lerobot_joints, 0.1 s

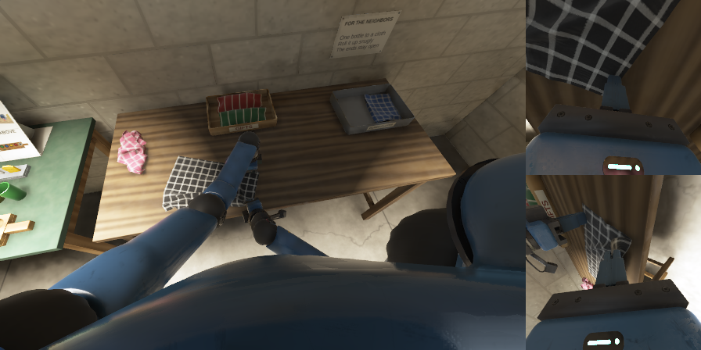R joints -47 -20 113 -31 -57 -42, 394 -20 63, 71 13 -69, -69 -8 -72, 3. L joints -29 36 45 -1 -80 -66, 568 -54 14, 4 0 -100, 99 -9 4, 0. Torso joints 748. Base. Camera 93 -12 836, 47 -9 -88, -19 -98 0
{"right_j1.pos": -46.9, "right_j2.pos": -20.2, "right_j3.pos": 113.0, "right_j4.pos": -31.0, "right_j5.pos": -57.1, "right_j6.pos": -42.1, "right_grip.pos": 3, "left_j1.pos": -29.3, "left_j2.pos": 36.0, "left_j3.pos": 45.4, "left_j4.pos": -1.1, "left_j5.pos": -79.6, "left_j6.pos": -65.9, "left_grip.pos": 0, "t1.pos": 748.4, "forward.pos": 0.0, "left.pos": 0.0, "turn_left.pos": 0.0}

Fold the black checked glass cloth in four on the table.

{"right_j1.pos": -48.1, "right_j2.pos": -20.5, "right_j3.pos": 113.0, "right_j4.pos": -32.3, "right_j5.pos": -57.5, "right_j6.pos": -40.5, "right_grip.pos": 4, "left_j1.pos": -29.3, "left_j2.pos": 36.2, "left_j3.pos": 44.3, "left_j4.pos": -1.2, "left_j5.pos": -78.7, "left_j6.pos": -65.8, "left_grip.pos": 5, "t1.pos": 748.1, "forward.pos": 0.0, "left.pos": -0.1, "turn_left.pos": 0.0}
